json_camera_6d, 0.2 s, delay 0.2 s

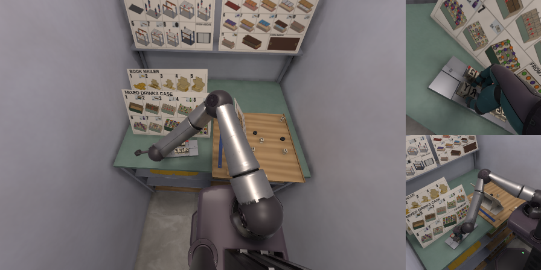R -230 99 888, 0 55 84, -9 -83 54, 13, tips 14 28 123, 15 66 125, 7 45 63, -10 43 56, -22 42 51. Base. Head 3 57. Camera 842, 0 -54 -84
{"arm": {"position": [-0.230, 0.099, 0.888], "rotation": [-0.996, 0.077, -0.051, -0.092, -0.834, 0.545], "gripper": 0.013, "thumb": [0.014, 0.028, 0.123], "index": [0.015, 0.066, 0.125], "middle": [0.007, 0.045, 0.063], "ring": [-0.010, 0.043, 0.056], "little": [-0.022, 0.042, 0.051]}, "base": [0.000, 0.000, 0.000], "head": [0.048, 1.001]}

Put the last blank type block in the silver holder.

{"arm": {"position": [-0.228, 0.083, 0.863], "rotation": [-0.998, 0.056, -0.036, -0.066, -0.834, 0.547], "gripper": 0.015, "thumb": [0.014, 0.026, 0.123], "index": [0.015, 0.068, 0.125], "middle": [0.007, 0.045, 0.063], "ring": [-0.010, 0.043, 0.056], "little": [-0.021, 0.041, 0.051]}, "base": [0.000, 0.000, 0.000], "head": [0.048, 1.001]}
